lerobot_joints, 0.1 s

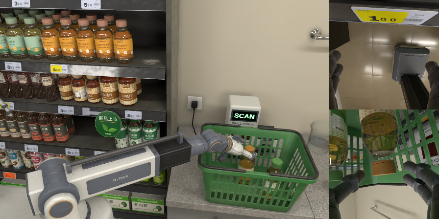R joints 55 87 104 7 -28 -94, 483 -761 194, 54 -67 -51, 80 59 7, 59, tips 0 -39 145, 12 38 146, -12 38 146. L joints 27 105 137 0 -105 63, 532 414 239, 0 0 -100, 0 -100 0, 126, tips 0 75 145, 12 -74 147, -12 -74 147. Torso joints 715. Camera -427 -553 915, 85 13 -52, 15 -99 -1
{"right_j1.pos": 54.9, "right_j2.pos": 87.3, "right_j3.pos": 103.7, "right_j4.pos": 7.0, "right_j5.pos": -28.3, "right_j6.pos": -93.6, "right_grip.pos": 47, "right_thumb_x.pos": 0.0, "right_thumb_y.pos": -38.8, "right_thumb_z.pos": 145.0, "right_index_x.pos": 11.5, "right_index_y.pos": 37.9, "right_index_z.pos": 146.1, "right_middle_x.pos": -11.5, "right_middle_y.pos": 37.6, "right_middle_z.pos": 146.5, "left_j1.pos": 26.9, "left_j2.pos": 104.5, "left_j3.pos": 137.3, "left_j4.pos": 0.0, "left_j5.pos": -104.6, "left_j6.pos": 63.0, "left_grip.pos": 100, "left_thumb_x.pos": 0.0, "left_thumb_y.pos": 75.2, "left_thumb_z.pos": 145.4, "left_index_x.pos": 11.5, "left_index_y.pos": -74.1, "left_index_z.pos": 146.5, "left_middle_x.pos": -11.5, "left_middle_y.pos": -74.1, "left_middle_z.pos": 146.5, "t1.pos": 715.0}

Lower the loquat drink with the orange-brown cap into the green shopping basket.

{"right_j1.pos": 55.1, "right_j2.pos": 90.8, "right_j3.pos": 89.1, "right_j4.pos": 6.6, "right_j5.pos": -31.8, "right_j6.pos": -93.1, "right_grip.pos": 47, "right_thumb_x.pos": 0.0, "right_thumb_y.pos": -39.4, "right_thumb_z.pos": 144.9, "right_index_x.pos": 11.5, "right_index_y.pos": 38.0, "right_index_z.pos": 146.2, "right_middle_x.pos": -11.5, "right_middle_y.pos": 37.7, "right_middle_z.pos": 146.5, "left_j1.pos": 27.0, "left_j2.pos": 104.5, "left_j3.pos": 137.3, "left_j4.pos": 0.0, "left_j5.pos": -104.6, "left_j6.pos": 63.0, "left_grip.pos": 100, "left_thumb_x.pos": 0.0, "left_thumb_y.pos": 75.2, "left_thumb_z.pos": 145.4, "left_index_x.pos": 11.5, "left_index_y.pos": -74.1, "left_index_z.pos": 146.5, "left_middle_x.pos": -11.5, "left_middle_y.pos": -74.1, "left_middle_z.pos": 146.5, "t1.pos": 715.0}
